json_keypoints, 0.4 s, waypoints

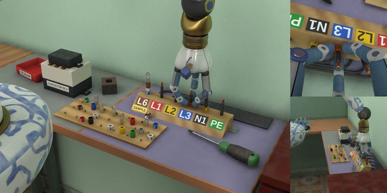R 587 -111 768, 0 0 -100, 16 99 0, 16, tips 0 -16 146, 13 7 146, -14 8 146. Base. Camera -151 -544 1243, 69 54 -48, 62 -78 1
{"arm": {"points": [587.3, -110.8, 887.8, 584.0, -128.7, 767.9, 589.8, -93.7, 767.7], "thumb": [0.0, -15.7, 145.8], "index": [13.4, 7.4, 146.1], "middle": [-14.0, 8.3, 146.0]}, "base": [0.0, 0.0, 0.000]}

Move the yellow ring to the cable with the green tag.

{"arm": {"points": [588.1, -116.7, 936.5, 584.6, -135.4, 816.6, 590.7, -98.8, 816.4], "thumb": [0.0, -16.6, 146.8], "index": [14.3, 8.4, 147.0], "middle": [-14.8, 8.3, 146.5]}, "base": [0.2, 0.0, 0.000]}
